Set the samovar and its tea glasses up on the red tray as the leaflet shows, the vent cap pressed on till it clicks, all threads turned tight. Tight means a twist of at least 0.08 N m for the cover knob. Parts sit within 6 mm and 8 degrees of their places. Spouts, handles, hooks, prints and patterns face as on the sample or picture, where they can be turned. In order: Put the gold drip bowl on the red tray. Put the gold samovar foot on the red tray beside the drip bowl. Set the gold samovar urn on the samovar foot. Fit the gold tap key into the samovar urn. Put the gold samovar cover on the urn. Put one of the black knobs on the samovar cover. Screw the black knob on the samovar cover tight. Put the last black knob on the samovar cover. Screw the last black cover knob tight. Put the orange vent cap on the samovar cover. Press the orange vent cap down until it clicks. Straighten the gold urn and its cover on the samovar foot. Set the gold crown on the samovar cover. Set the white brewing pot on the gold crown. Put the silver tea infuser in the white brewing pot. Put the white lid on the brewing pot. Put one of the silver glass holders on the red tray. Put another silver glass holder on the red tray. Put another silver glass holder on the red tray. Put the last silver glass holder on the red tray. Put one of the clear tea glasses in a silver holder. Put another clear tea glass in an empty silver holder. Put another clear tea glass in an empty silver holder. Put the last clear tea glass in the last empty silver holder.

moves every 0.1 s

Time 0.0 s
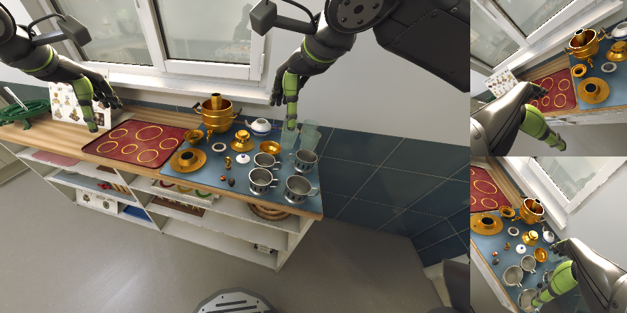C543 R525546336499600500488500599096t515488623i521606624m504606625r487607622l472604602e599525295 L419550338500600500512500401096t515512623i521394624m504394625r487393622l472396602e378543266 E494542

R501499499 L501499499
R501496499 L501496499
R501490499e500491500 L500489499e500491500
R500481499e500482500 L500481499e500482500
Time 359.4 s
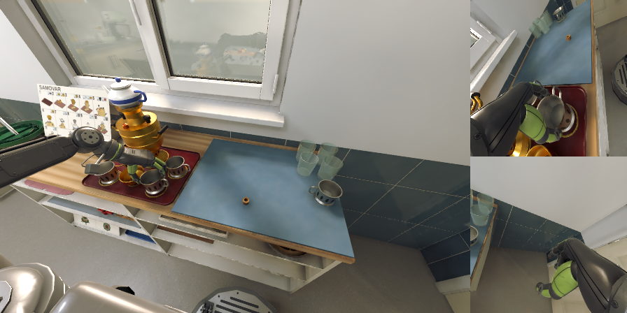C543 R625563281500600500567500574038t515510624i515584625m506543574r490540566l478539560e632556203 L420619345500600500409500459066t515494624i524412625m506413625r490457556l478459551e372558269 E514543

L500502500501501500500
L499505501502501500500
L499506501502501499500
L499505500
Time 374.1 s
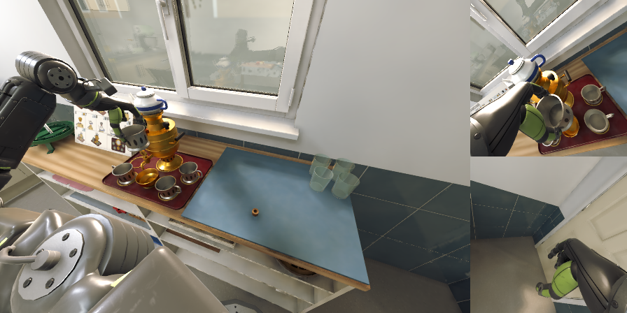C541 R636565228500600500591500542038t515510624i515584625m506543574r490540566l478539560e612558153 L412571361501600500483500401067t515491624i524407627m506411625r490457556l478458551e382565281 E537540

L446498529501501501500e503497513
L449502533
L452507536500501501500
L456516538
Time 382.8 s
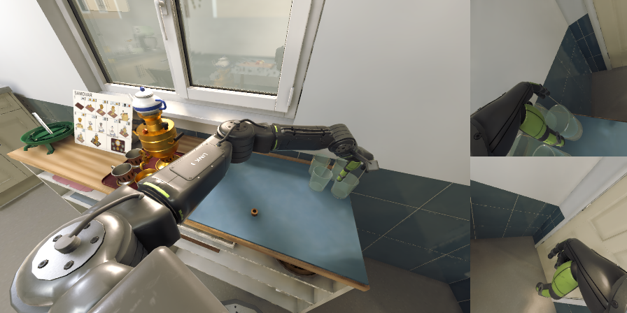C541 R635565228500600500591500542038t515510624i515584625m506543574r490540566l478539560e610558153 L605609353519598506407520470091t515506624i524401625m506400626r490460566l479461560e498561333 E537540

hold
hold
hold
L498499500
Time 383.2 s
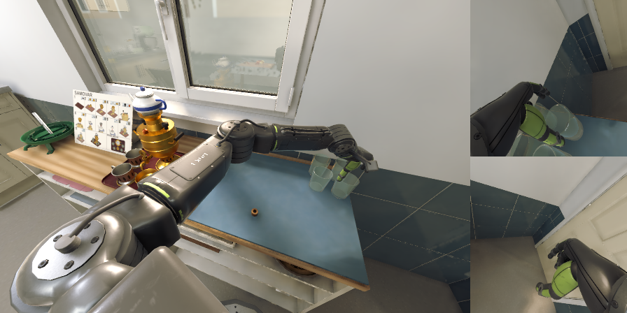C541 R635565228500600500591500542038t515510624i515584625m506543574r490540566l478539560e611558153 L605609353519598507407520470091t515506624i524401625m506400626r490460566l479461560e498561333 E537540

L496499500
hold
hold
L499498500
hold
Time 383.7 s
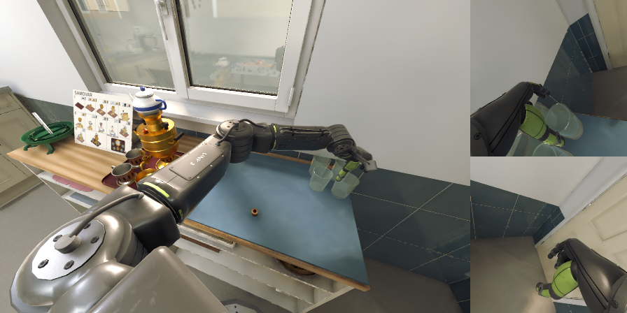C541 R635565228500600500591500542038t515510624i515584625m506543574r490540566l478539560e611558153 L605609353519598507407520469091t515506624i524401625m506400626r490460566l479461560e497561333 E537540

L498501499t500495500i500506500m500504499
L497507499
L496513499t500496500i500506500m500505500e499503500
L497515499t500496500i500506500m500505500
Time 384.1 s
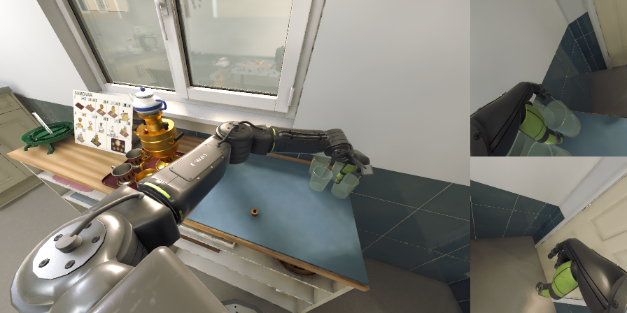C541 R635565228500600500591500542038t515510624i515584625m506543574r490540566l478539560e611558152 L604613353519598507407520470080t515501625i524408625m506405625r490460566l479461560e497563333 E537540

L498513499t500496500i500506500m500505500
L499512499t500496500i500506500m500505500
L499507500t500496500i500501500m500505500
Lt500496500m500505500
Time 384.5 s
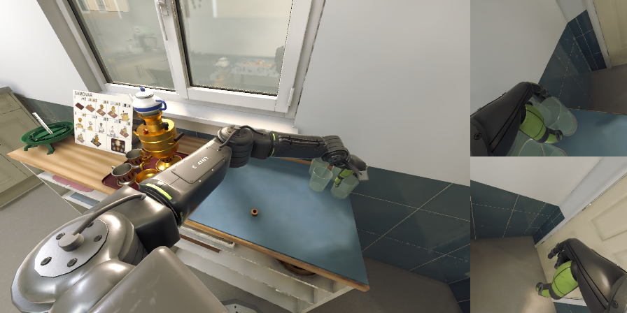C541 R635566228500600500591500542038t515510624i515584625m506543574r490540566l478539560e610558152 L604618353519598507407520469069t515496625i524413625m506412625r490460566l479461560e497565333 E537540

Lt500496500m500505500
Lt500496500m500505500
Lt500501500i500501500m500501500
Lt500491500i500506500m500504499r500500499l500500499
Lt501479499i499511500m500509499r500500497l500500497
Lt501469496i499515499m500514498
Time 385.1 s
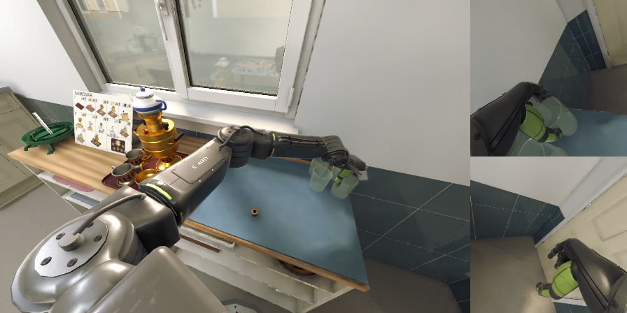C541 R635566228500600500591500542038t515510624i515584625m506543574r490540566l478539560e610558152 L604618353519598507407520469063t515493625i524415625m506414625r490460565l479461559e497565333 E537540

Lt501471496r500500497l501500497
Lt501470495i499516499m500516497r500500497l501499497
L499499499
Lt502471495r500500497l500500498
Ll500500498
Lr500500497l500500498
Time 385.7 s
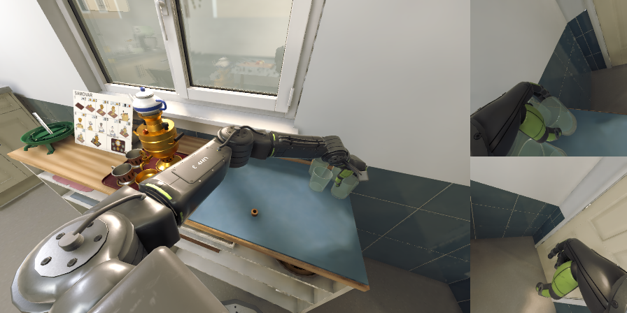C541 R635566228500600500591500542038t515510624i515584625m506543574r490540566l478539560e610558152 L604618352519598507407520469062t515492624i524416625m507415625r491460559l479460553e497565333 E537540

hold
L498499499r499499498l500499498
hold
hold
L498485500499500501500r500499499l500499499
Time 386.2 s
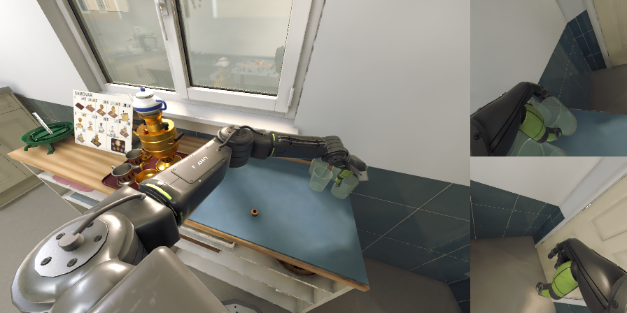C541 R635566228500600500591500542038t515510624i515584625m506543574r490540566l478539560e610558152 L604618352519598507407520470062t515492624i524416625m507415625r490459557l479459551e497565333 E537540

L498470501
L497453502
L492444501r500498499e492470504
L484440500500498500500
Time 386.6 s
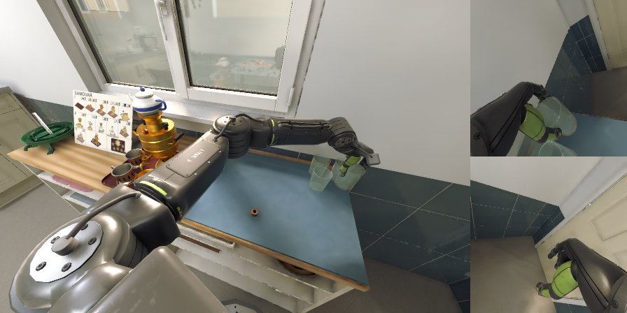C541 R635565227500600500591500542038t515510624i515584625m506543574r490540566l478539560e610558152 L602600353518598506407519469062t515492624i524416625m507415625r490458556l478459551e495556334 E537540

L474444501500495500500
L462452502500493500500
L451463503500492500500
L443475503499491500500e449481512
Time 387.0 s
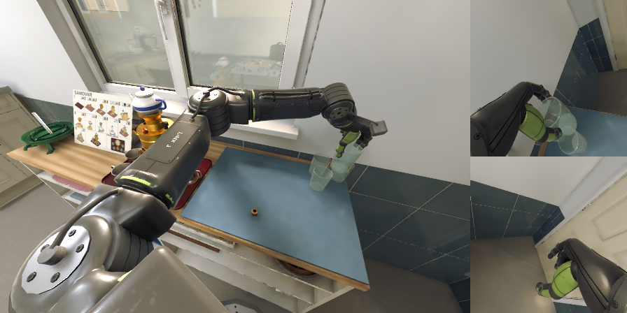C541 R635565228500600500591500542038t515510624i515584625m506543574r490540566l478539560e611558153 L587580353518598508410519461062t515492624i524416625m507415625r490457556l478459551e480544339 E537540

L439485503499490500500e446485509
L438493503500489500500
L437497503500489501500
L437498503499489501500t503470495
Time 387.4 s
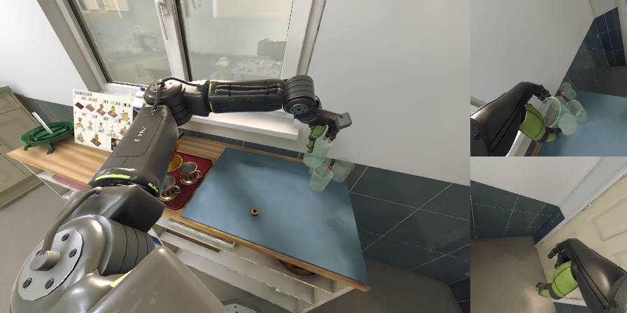C541 R636565228500600500591500542038t515510624i515584625m506543574r490540566l478539560e611558152 L561576354517598511417520447062t515492624i524416625m507415625r490457556l478459551e457540341 E537540

L437498503499489500500
L437498503500489500500e446502491
L435497504500489501500
L436498503499489501500
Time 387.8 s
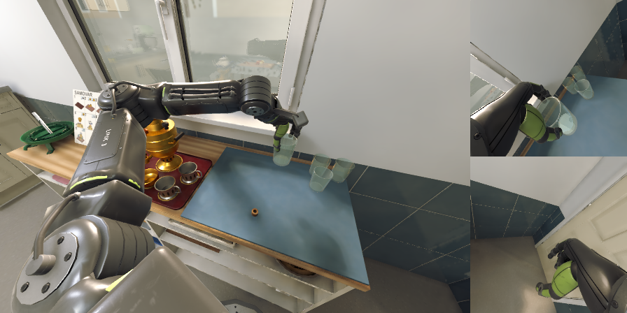C541 R636565228500600500591500542038t515510624i515584625m506543574r490540566l478539560e611558152 L535575355515598514427520434062t516492624i524416625m507415625r490457556l478459551e433542338 E537540

L437499503499489501500
L437498504500489501500
L437498504500490501500
L437498504499489500500
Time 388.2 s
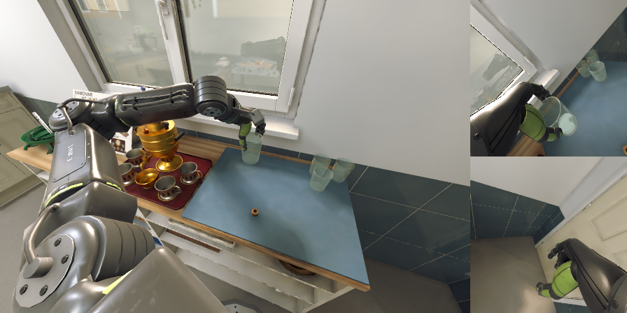C541 R636565228500600500591500542038t515510624i515584625m506543574r490540566l478539560e611558152 L508575356512598515439520423062t516492624i524416625m507415625r490457556l478459551e411549327 E537540

L437498504499489500500
L437498504500489501500
L438498504500489501500
L438498503500489501500
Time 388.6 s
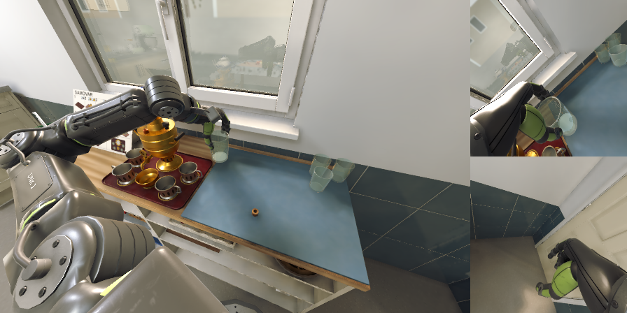C541 R636565228500600500591500542038t515510624i515584625m506543574r490540566l478539560e611558152 L481575358510598517452520414062t516492624i524416625m507415625r490457556l478459551e395558311 E537540

L438497504500489501500e475528460
L438497504500489500500t500470495
L438498504499489500500
L439498504499489501500
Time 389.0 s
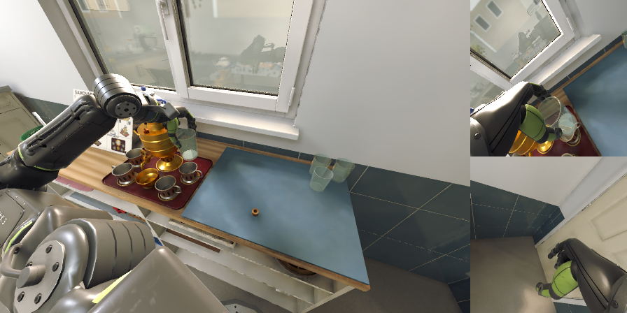C541 R636565228500600500591500542038t515510624i515584625m506543574r490540566l478539560e612558153 L454574359508598518467520408062t516492624i524416625m507415625r490457556l478459551e386569293 E537540

L439497506500489501500e492519469
L439498508500489501500e495517474
L440498510500489501500e497512479
L440498512500489501500e498508484
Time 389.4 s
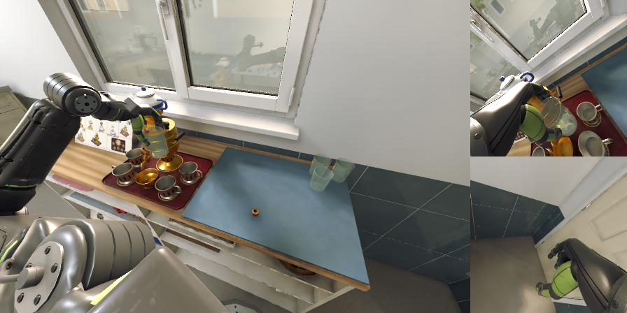C541 R636565228500600500591500542038t515510624i515584625m506543574r490540566l478539560e612558153 L431574361505598519480519404062t515492624i524416625m507415625r490457556l478459551e384576281 E537540

L441497515500489501500e498504489
L442497518500489500500e499500496
L442497521500489501500e499497500
L444498524500489501500e500494506
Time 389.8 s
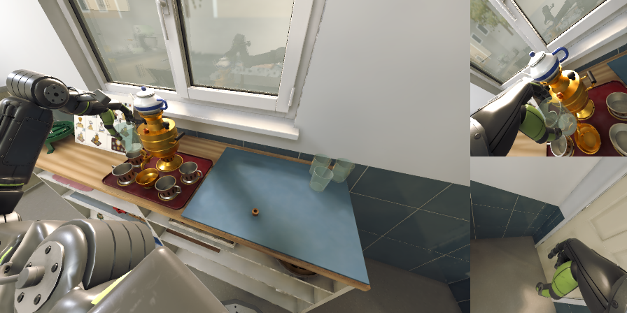C541 R636565228500600500591500542038t515510624i515584625m506543574r490540566l478539560e612558153 L401573368501598519498519402062t515492624i524416625m507415625r490457556l478459551e383577279 E537540

L447498528500489501500e501492512
L449500531501490501500e502490517
L452506534501491501500
L466520537501492501500
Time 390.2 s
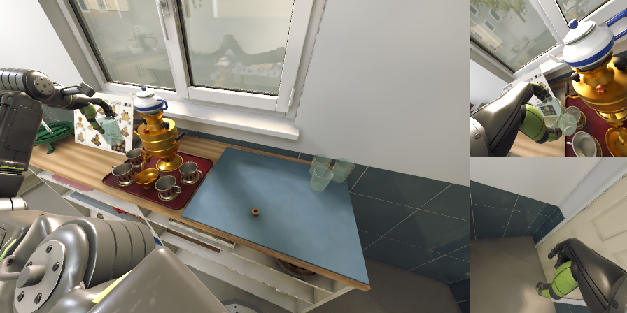C541 R636565228500600500591500542038t515510624i515584625m506543574r490540566l478539560e612558153 L378574380499598519513519403062t515492624i524416625m507415625r490457556l478459551e384573285 E537540

L482534539501494501500t502470495i498515498
L499543536501496501500
L511545531
L514539522e503502507
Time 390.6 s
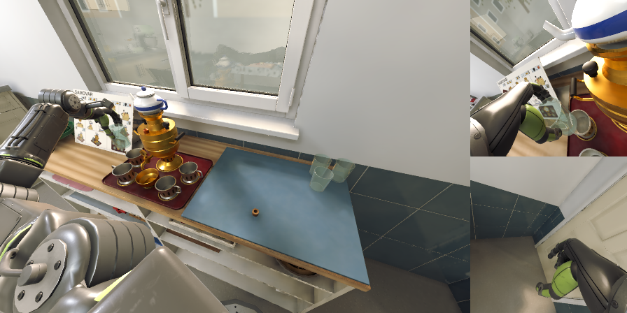C541 R636565228500600500591500542038t515510624i515584625m506543574r490540566l478539560e612558152 L374591395497598519519519404062t515492624i524416625m507416625r490457556l478459551e385571290 E537540

L511531513e502503505
L507517506e501503502
hold
hold
